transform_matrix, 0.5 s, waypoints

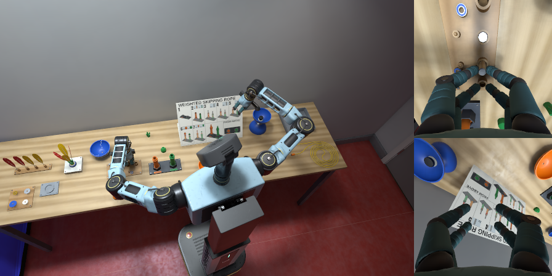R 492 -345 322, 24 10 -97, -39 92 0, 42, tips 19 -29 131, 19 29 131, -19 29 131, -19 -29 131. L 546 344 54, 0 0 -100, 98 -21 0, 11, tips 19 12 132, 19 -15 131, -19 -12 131, -19 13 131. Base. Camera -336 275 1541, 49 -25 -84, -39 -92 4
right matrix: -0.888 -0.391 0.242 0.492 -0.379 0.920 0.098 -0.345 -0.261 -0.005 -0.965 0.322; gripper: 0.042; thumb: 0.019 -0.029 0.131; index: 0.019 0.029 0.131; middle: -0.019 0.029 0.131; ring: -0.019 -0.029 0.131
left matrix: 0.207 0.978 0.001 0.546 0.978 -0.207 0.002 0.344 0.002 0.001 -1.000 0.054; gripper: 0.011; thumb: 0.019 0.012 0.132; index: 0.019 -0.015 0.131; middle: -0.019 -0.012 0.131; ring: -0.019 0.013 0.131
base: 0.000 0.000 0.000

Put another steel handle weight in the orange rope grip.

right matrix: -0.888 -0.391 0.242 0.492 -0.379 0.920 0.097 -0.345 -0.260 -0.005 -0.966 0.322
left gripper: 0.008; thumb: 0.019 0.008 0.129; index: 0.019 -0.010 0.129; middle: -0.019 -0.001 0.129; ring: -0.019 0.002 0.129
